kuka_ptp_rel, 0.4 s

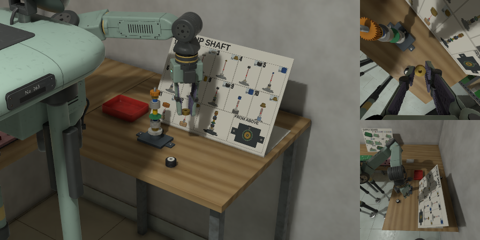R joints -44 109 72 117 65 96 -124, 600 -129 147, 0 0 -100, 73 -69 0, 24. Torso joints 572. Base. Camera -683 -969 953, 73 49 -48, 56 -83 1

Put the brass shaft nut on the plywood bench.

PTP_REL {A1 0.77, A2 -6.28, A3 4.85, A4 3.79, A5 7.40, A6 -1.77, A7 14.79}
GRIP(0.0)
